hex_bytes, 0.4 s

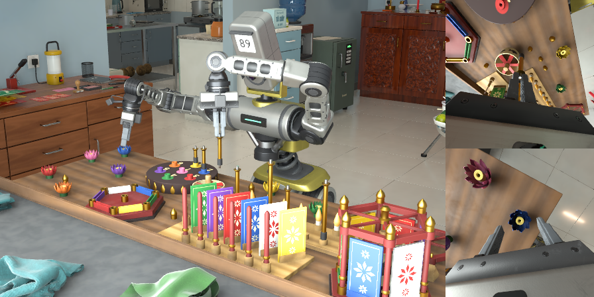R -374 614 2179, -21 98 0, 0 0 100, 70. L -12 461 1716, 2 99 -14, 99 0 11, 6. Base. Camera 680, 0 29 96, 100 1 0

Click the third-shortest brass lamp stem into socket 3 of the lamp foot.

8008008008008008005D1B9851F8917D67876E5FF6800800800
